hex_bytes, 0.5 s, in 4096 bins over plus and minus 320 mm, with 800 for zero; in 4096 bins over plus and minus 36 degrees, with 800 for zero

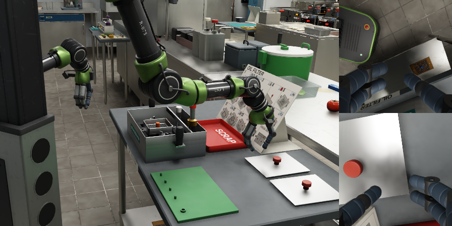R 333 570 1283, -1 100 0, -97 -1 -23, 37, tips 0 -27 146, 12 26 147, -12 26 146. L -327 486 1471, 0 100 0, 24 0 97, 22, tips 0 20 145, 12 -19 147, -12 -19 146. Base. Camera 650, 1 33 94, 100 -2 0

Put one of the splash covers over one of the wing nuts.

85D6A981780A7F38BAB648008008008008008008008008007FC7FE7FF800800800D2E800800800800800800800800800800800800
